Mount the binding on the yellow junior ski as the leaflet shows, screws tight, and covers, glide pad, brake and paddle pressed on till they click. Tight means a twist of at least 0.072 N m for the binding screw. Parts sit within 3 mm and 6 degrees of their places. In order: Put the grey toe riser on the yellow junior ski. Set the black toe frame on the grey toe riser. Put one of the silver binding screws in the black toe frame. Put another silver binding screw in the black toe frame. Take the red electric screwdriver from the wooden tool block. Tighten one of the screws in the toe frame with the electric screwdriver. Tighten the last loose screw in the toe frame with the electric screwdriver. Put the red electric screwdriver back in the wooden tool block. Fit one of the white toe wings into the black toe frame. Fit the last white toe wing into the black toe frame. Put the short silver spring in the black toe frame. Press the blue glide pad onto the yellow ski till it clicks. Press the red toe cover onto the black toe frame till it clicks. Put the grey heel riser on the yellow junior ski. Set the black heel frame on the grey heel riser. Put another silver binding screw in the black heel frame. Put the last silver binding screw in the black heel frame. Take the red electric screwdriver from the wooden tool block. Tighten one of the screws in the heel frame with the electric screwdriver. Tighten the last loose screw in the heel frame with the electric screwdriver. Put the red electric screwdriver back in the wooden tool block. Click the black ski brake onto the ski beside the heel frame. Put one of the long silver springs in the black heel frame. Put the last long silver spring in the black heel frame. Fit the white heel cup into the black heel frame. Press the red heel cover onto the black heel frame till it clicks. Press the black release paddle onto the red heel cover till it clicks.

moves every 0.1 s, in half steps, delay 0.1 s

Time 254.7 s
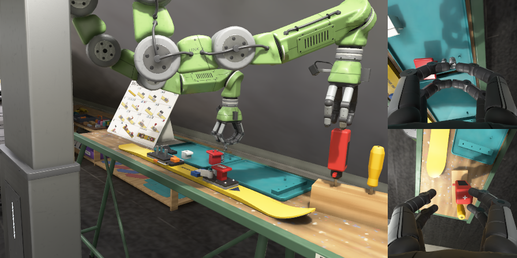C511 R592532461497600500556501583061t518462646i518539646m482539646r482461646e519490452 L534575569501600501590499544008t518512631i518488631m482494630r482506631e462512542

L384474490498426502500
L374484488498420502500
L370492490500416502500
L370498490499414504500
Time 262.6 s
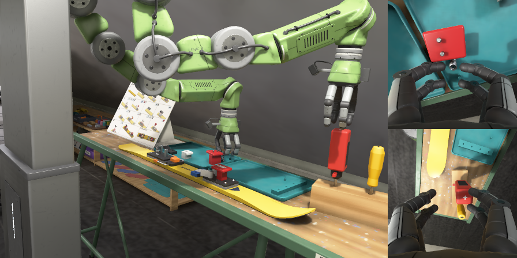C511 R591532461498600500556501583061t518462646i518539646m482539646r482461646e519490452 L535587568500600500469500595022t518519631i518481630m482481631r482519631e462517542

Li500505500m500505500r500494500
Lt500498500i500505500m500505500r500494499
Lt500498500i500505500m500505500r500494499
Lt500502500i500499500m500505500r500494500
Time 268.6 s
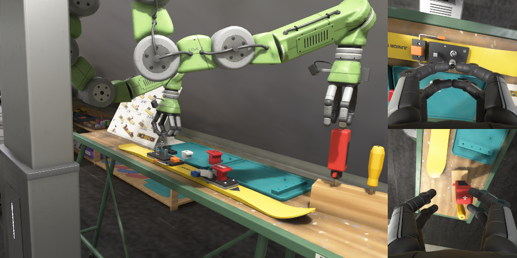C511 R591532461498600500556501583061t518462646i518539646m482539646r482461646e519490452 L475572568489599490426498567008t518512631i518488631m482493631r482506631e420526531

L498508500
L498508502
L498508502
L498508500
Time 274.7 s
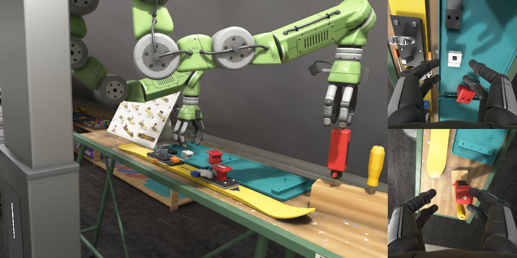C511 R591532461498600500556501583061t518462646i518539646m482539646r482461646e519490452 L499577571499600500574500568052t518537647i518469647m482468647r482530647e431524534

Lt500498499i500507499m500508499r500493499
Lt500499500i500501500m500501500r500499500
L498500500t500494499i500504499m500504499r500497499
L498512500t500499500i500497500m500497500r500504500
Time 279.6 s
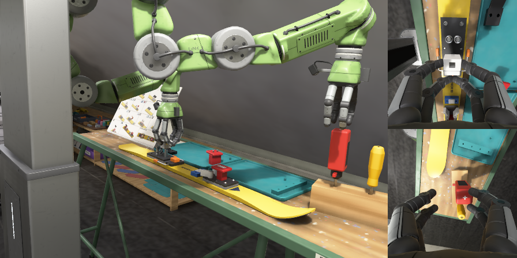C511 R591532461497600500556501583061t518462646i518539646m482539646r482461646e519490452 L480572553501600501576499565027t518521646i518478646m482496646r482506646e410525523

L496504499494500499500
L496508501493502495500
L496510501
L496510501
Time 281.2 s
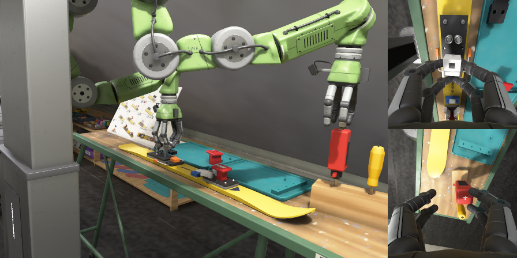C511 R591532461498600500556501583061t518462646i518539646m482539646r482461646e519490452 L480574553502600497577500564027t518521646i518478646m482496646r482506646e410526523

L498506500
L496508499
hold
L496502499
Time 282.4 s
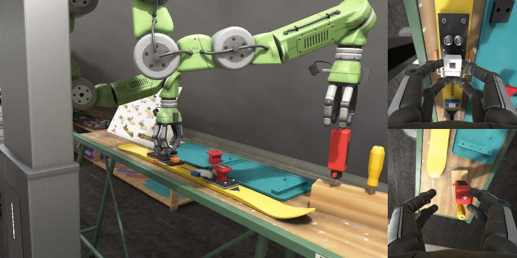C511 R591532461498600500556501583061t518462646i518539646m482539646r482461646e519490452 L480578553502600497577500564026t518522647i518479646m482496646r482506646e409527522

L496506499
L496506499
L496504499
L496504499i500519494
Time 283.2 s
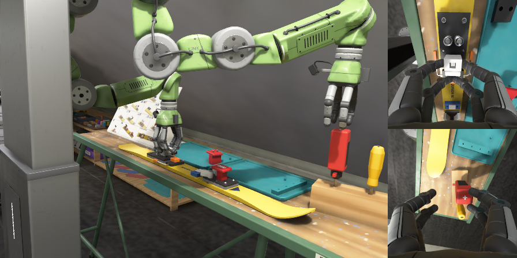C511 R591532461498600500556501583061t518462646i518539646m482539646r482461646e519490452 L480580553502600497577500564026t518522647i518479646m482496646r482506646e409528522

hold
L496504499
L496504499
L496504499
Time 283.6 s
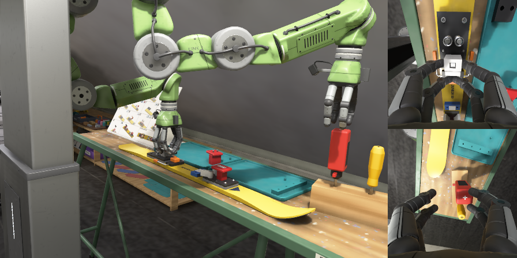C511 R591532461498600500556501583061t518462646i518539646m482539646r482461646e519490452 L480580553502600497577500564026t518522647i518479646m482496646r482506646e409528522

L496506499
L496506499
L496506499
L496504499
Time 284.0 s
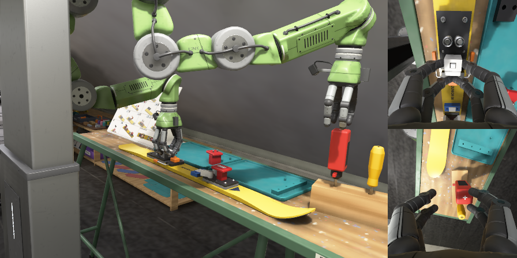C511 R591532461498600500556501583061t518462646i518539646m482539646r482461646e519490452 L480582553502600497577500564026t518522647i518480646m482496646r482506646e409528522

L496504499
L496506499
hold
L496502499
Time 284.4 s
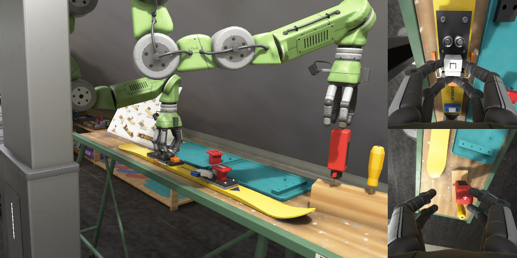C511 R591532461498600500556501583061t518462646i518539646m482539646r482461646e519490452 L480582553502600497577500564026t518522647i518480646m482496646r482506646e409529522

L498500500
hold
L496500497
L494498497
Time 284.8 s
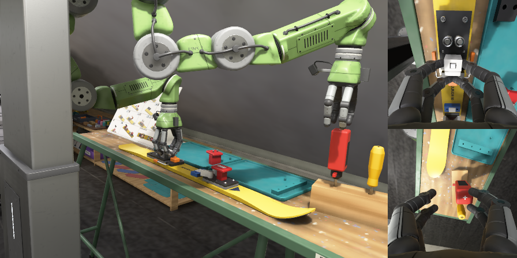C511 R591532461498600500556501583061t518462646i518539646m482539646r482461646e519491452 L480582553502600497577500564026t518522647i518480646m482496646r482506646e409529522

L496502499
L496504499
hold
L496504499
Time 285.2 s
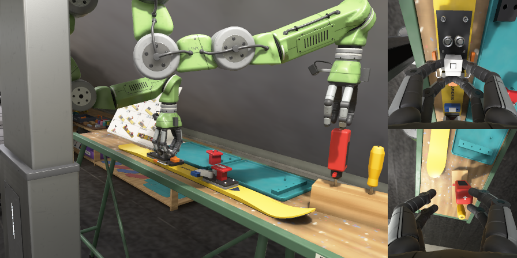C511 R591532461498600500556501583061t518462646i518539646m482539646r482461646e519490452 L480582553502600497577500564026t518522647i518480646m482496646r482506646e409529522

hold
L496500501
L496502501
L496504501
hold
L496506501t500483494i500517494
hold
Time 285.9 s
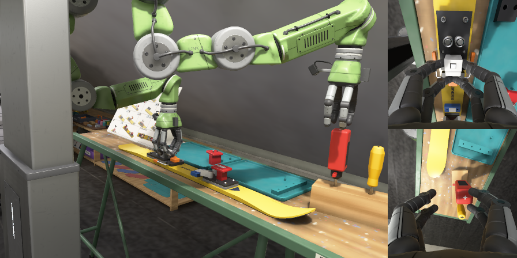C511 R591532461498600500556501583061t518462646i518539646m482539646r482461646e519490452 L480582553502600497577500564026t518522647i518480646m482496646r482506646e409529522

hold
L497504504
L497502504
L498504502
hold
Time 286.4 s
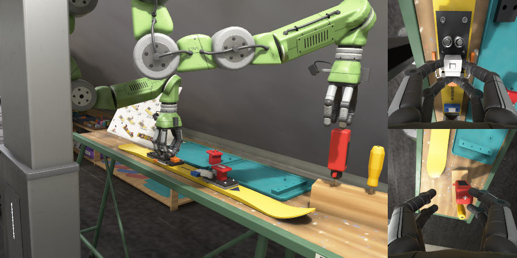C511 R591532461498600500556501583061t518462646i518539646m482539646r482461646e519491452 L480582553502600497577500564026t518521647i518479646m482496646r482506646e409529522

L496506501
hold
L498504502
L498502502
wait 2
L498504502
L498506502
hold
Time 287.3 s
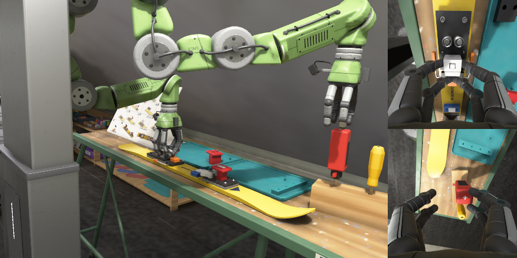C511 R591532461498600500556501583061t518462646i518539646m482539646r482461646e519490452 L480582553502600497577500564026t518521647i518479646m482496646r482506646e409529522

L498504500
L498502500
hold
L498504500
L498506500
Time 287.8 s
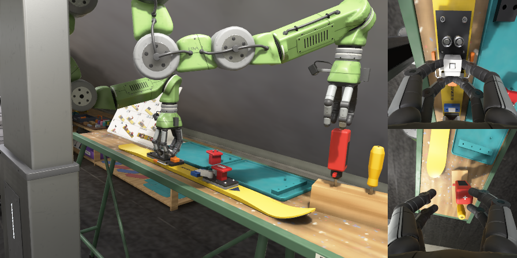C511 R591532461498600500556501583061t518462646i518539646m482539646r482461646e519491452 L480582553502600497577500564026t518521647i518479646m482496646r482506646e409529523

hold
hold
L499502496
hold
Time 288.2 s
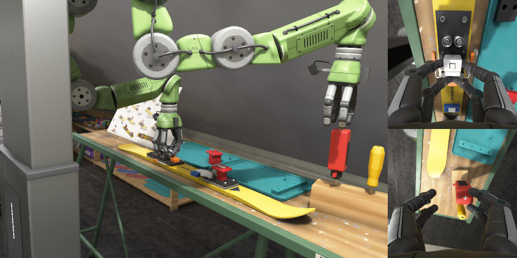C511 R591532461498600500556501583061t518462646i518539646m482539646r482461646e519490452 L480582553502600497577500564026t518521647i518479646m482496646r482506646e409529523

L497502495
L494500497
L495500495
L493498495
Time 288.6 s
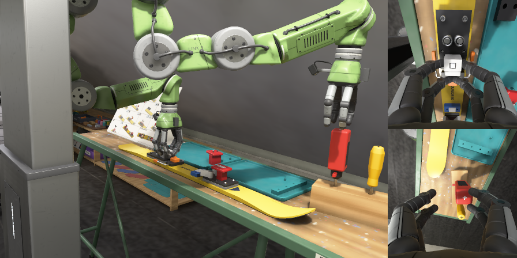C511 R591532461498600500556501583061t518462646i518539646m482539646r482461646e519490452 L480582552502600497577500564026t518521647i518479646m482496646r482506646e409529522

L494498499
L496500501
L498504502
L498506502
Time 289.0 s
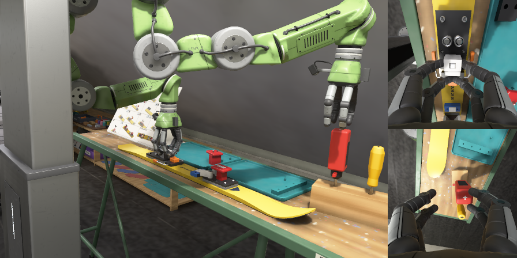C511 R591532461498600500556501583061t518462646i518539646m482539646r482461646e519490452 L480582552502600497577500564026t518521647i518479646m482496646r482506646e408529522

L498506502
hold
L496506501
L493504505
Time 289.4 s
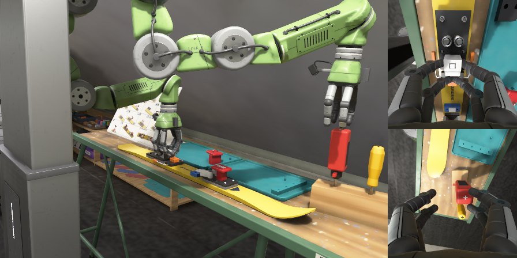C511 R591532461498600500556501583061t518462646i518539646m482539646r482461646e519490452 L480582552502600497577500564026t518521647i518479646m482496646r482506646e409529522

L493502505
L495500505
hold
L497502504
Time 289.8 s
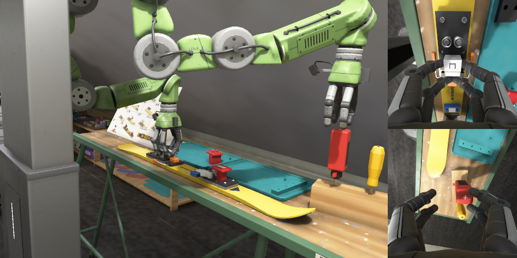C511 R592532460497600500556501583061t518462646i518539646m482539646r482461646e519490452 L480582553502600497577500564026t518521647i518479646m482496646r482506646e409529522

L498504502
hold
L498504502
L498506502
L497502506
L497502507t501484494i499518495
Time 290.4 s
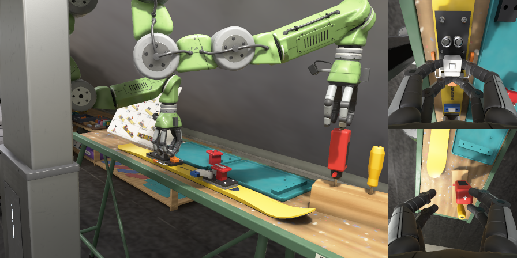C511 R591532461498600500556501583061t518462646i518539646m482539646r482461646e519490452 L480582553502600497577500564026t518521647i518479646m482496646r482506646e409529522

L499502508
L500500508
L497500504
L498502502
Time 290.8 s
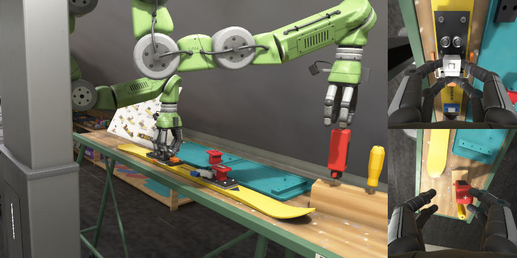C511 R591532460498600500556501583061t518462646i518539646m482539646r482461646e519490452 L480582553502600497577501564026t518520647i518477646m482496646r482506646e409529523

L498504502
hold
L498506502
L498504502
L499502504
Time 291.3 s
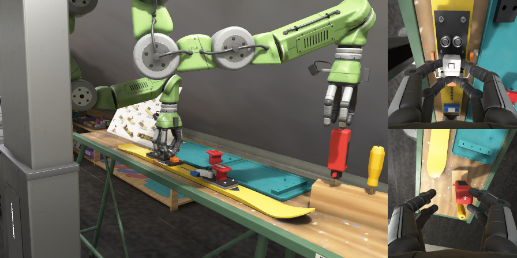C511 R591532461498600500556501583061t518462646i518539646m482539646r482461646e519490452 L480582553502600497577500564026t519520647i518477646m482496646r482506646e409529523

L501502504
L502500502
L502498500
L499500504
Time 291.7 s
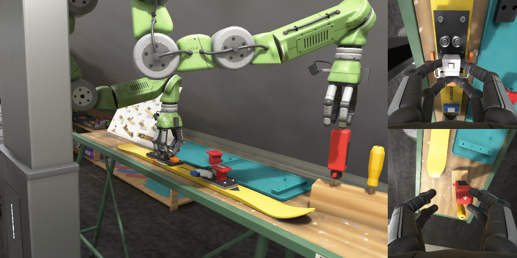C511 R591532461498600500556501583061t518462646i518539646m482539646r482461646e519490452 L480582553502600497577501564026t519519646i518477646m482496646r482506646e410529523

L497502504
L498504502t500487494i500521493
hold
L498506502
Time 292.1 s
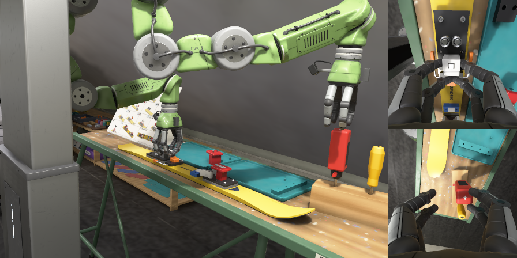C511 R591532461498600500556501583061t518462646i518539646m482539646r482461646e519490452 L480582553502600497577501564026t519519646i518477646m482496646r482506646e410529523

L500504502
L502502500
L502502498
L503500496
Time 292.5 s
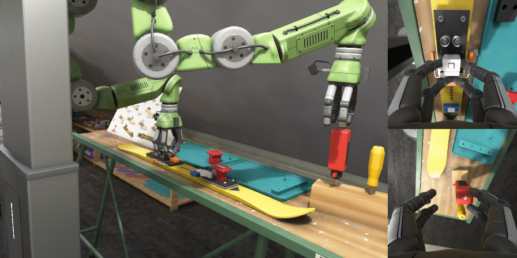C511 R591532461498600500556501583061t518462646i518539646m482539646r482461646e519491452 L480582553502600497577501564026t519519646i518477646m482496646r482506646e410529523

L500498498
L498500500
L498502502
hold
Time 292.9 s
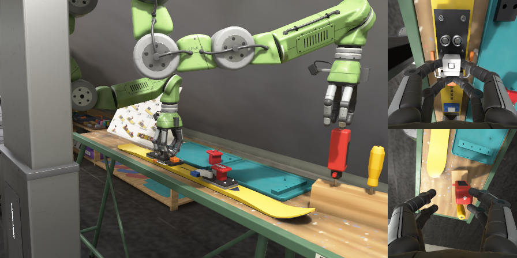C511 R591532461498600500556501583061t518462646i518539646m482539646r482461646e519490452 L480582553502600497577501564026t519520646i518477646m482496646r482506646e410529523

L498504502
L500504500
L498502498
L499502496
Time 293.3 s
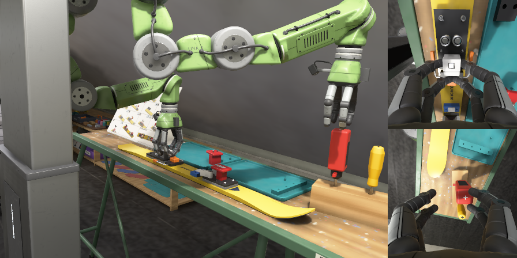C511 R591532461498600500556501583061t518462646i518539646m482539646r482461646e519490452 L480582553502600497577500564026t519520646i518477646m482496646r482506646e409529523

L499502496
L497498493
L496498497t499486495i501521494
L498502500i501520494
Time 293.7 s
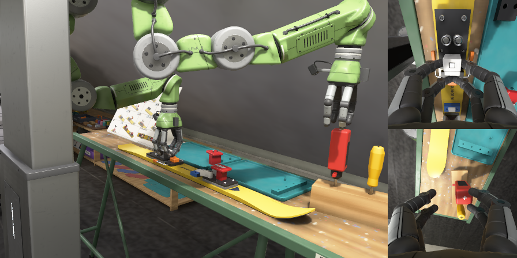C511 R591532461498600500556501583061t518462646i518539646m482539646r482461646e519490452 L480582552502600497577500564026t519521646i518478646m482496646r482506646e409529522

L498504500i501520494
L498504500i501520494
L498506500i501520494
L498504498i501520494
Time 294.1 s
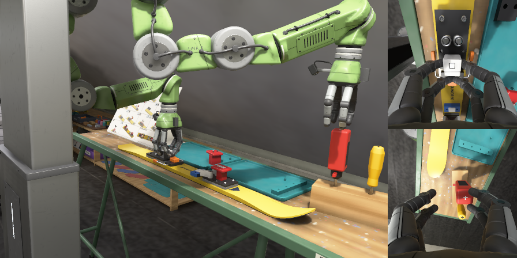C511 R591532461498600500556501583061t518462646i518539646m482539646r482461646e519490452 L480582552502600497577500564026t518521646i518478646m482496646r482506646e409529522

L496502497i501519494
L494502497i501520494
L495500495i501520493
L493498497i501519493
L492500499t500484494i501519494
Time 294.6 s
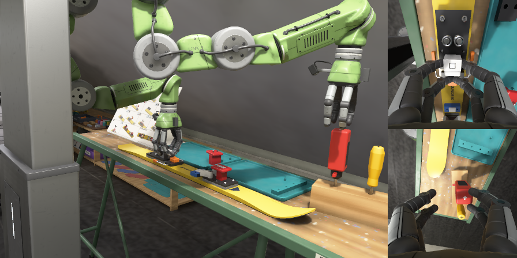C511 R591532461498600500556501583061t518462646i518539646m482539646r482461646e519490452 L480582552502600497577500564026t518521646i518479646m482496646r482506646e409529522

L494500499i501518494
L494498501i501518494
L494500501i501518494
L496504499i501518494
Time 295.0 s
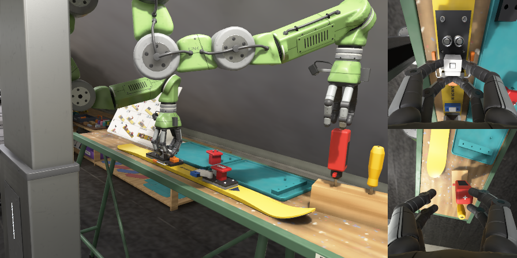C511 R591532461497600500556501583061t518462646i518539646m482539646r482461646e519490452 L479582552502600497577500564026t518521647i518479646m482496646r482506646e408529522

L496508499i501518494
L496508499i501519494
L494508501i501519494
L493506503i501519494
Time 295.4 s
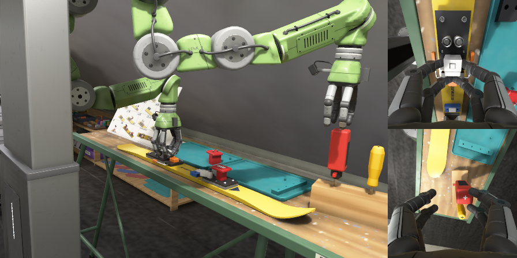C511 R591532461498600500556501583061t518462646i518539646m482539646r482461646e519490452 L479582552503600497577500564026t518521647i518479646m482496646r482506646e408529522

L495504505i501518494
Li501519494
L493502505i501519494
L495500507i501519494
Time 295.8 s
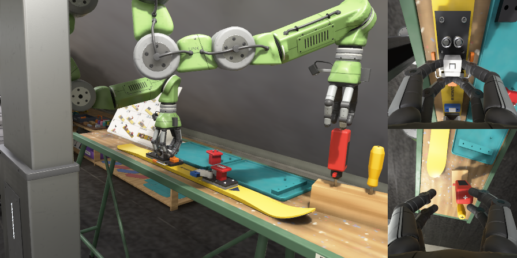C511 R592532460498600500556501583061t518462646i518539646m482539646r482461646e519490452 L479582552502600497577500564026t518521646i518479646m482496646r482506646e408529522

L497502504i501519494
L498504502i501519493
L498504502i501519493
L498506502i501519493
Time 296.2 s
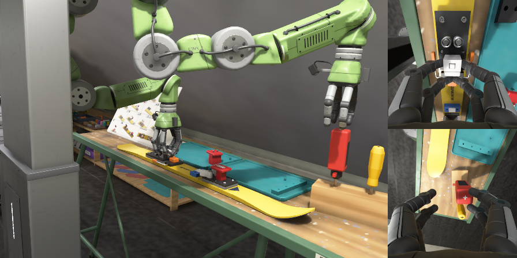C511 R591532461498600500556501583061t518462646i518539646m482539646r482461646e519490452 L479582553502600497577500564026t518521646i518478646m482496646r482506646e408529522

Li501519494
L497504504i501519494
L500502508
hold
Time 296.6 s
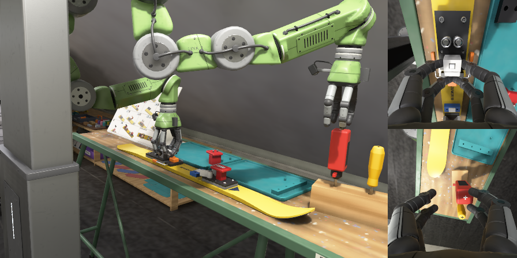C511 R591532461498600500556501583061t518462646i518539646m482539646r482461646e519490452 L479582553502600497577500564026t518521646i518478646m482496646r482506646e409529522

L501500506
Lt500487495i501521494
L497502504i501521494
L496502501i501521493
L498504502
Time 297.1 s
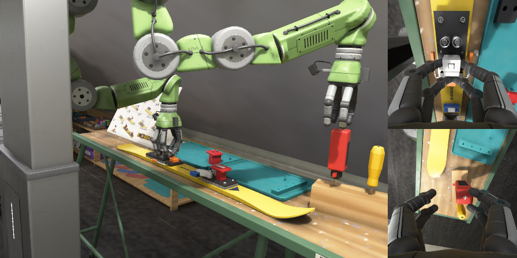C511 R591532461498600500556501583061t518462646i518539646m482539646r482461646e519490452 L480582553502600497577501564026t518520646i518477646m482496646r482506646e409529522

hold
hold
L501502504
L503502505
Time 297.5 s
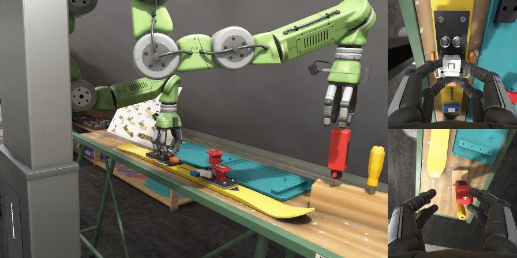C511 R591532461498600500556501583061t518462646i518539646m482539646r482461646e519490452 L480582553502600497577500564026t518520646i518477646m482496646r482506646e409529522

L505500505
L504498503
L498500502
L496502499
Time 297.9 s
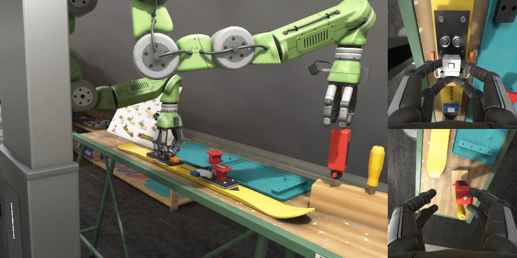C511 R591532461498600500556501583061t518462646i518539646m482539646r482461646e519491452 L480582553502600497577501564026t518520646i518477646m482496646r482506646e410529523

hold
L498504500
hold
L500504498
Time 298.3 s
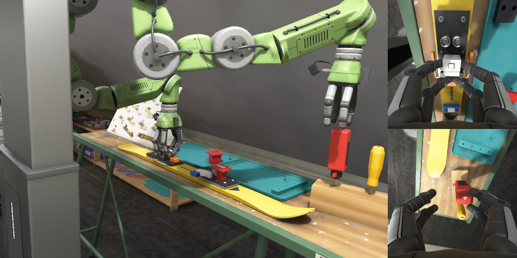C511 R591532461498600500556501583061t518462646i518539646m482539646r482461646e519490452 L480582553502600497577500564026t518520646i518477646m482496646r482506646e409529523

L503502496
hold
L503500496
L501498496
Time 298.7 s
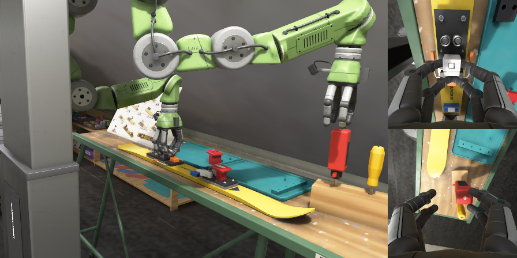C511 R591532461498600500556501583061t518462646i518539646m482539646r482461646e519490452 L480582553502600497577500564026t518520646i518477646m482496646r482506646e410529523

L498500498
L496502499
L496504499
hold
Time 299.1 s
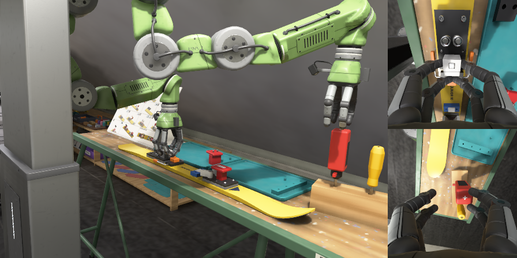C511 R591532461498600500556501583061t518462646i518539646m482539646r482461646e519490452 L480582553502600497577500564026t518520646i518478646m482496646r482506646e409529523

L498506498
L499504496
L499502494
L496502497
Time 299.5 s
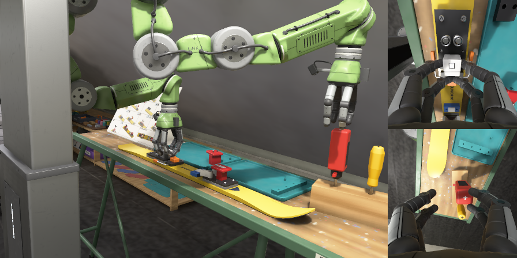C511 R591532461498600500556501583061t518462646i518539646m482539646r482461646e519490452 L480582553502600497577500564026t518520646i518478646m482496646r482506646e409529523

L496504499
hold
L496506499
hold
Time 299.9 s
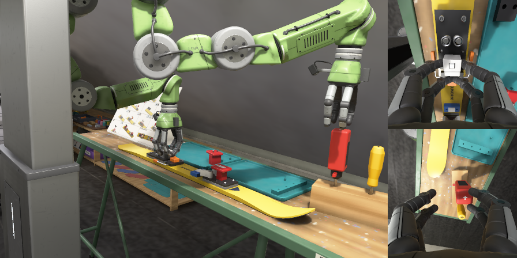C511 R591532461498600500556501583061t518462646i518539646m482539646r482461646e519490452 L480582553502600497577500564026t518520646i518478646m482496646r482506646e409529522

L496506497
L497502495
L495502493
L495502493
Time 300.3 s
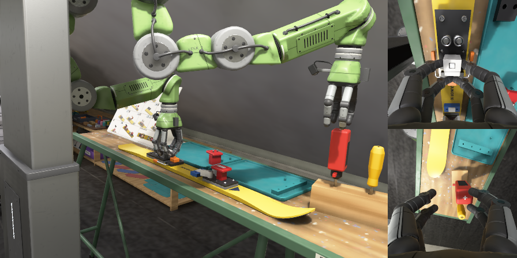C511 R591532461498600500556501583061t518462646i518539646m482539646r482461646e519490452 L480582553502600497577500564026t518521646i518478646m482496646r482506646e409529522

L495500493
hold
hold
hold
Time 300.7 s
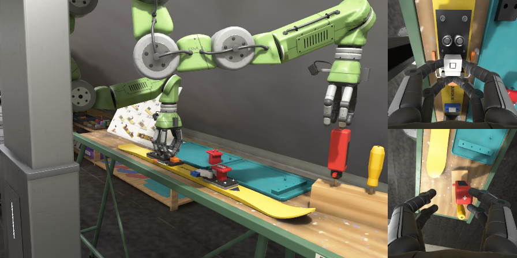C511 R591532461498600500556501583061t518462646i518539646m482539646r482461646e519490452 L480582552502600497577500564026t518522647i518479646m482496646r482506646e408529522

hold
L496500499
hold
L496500499
hold
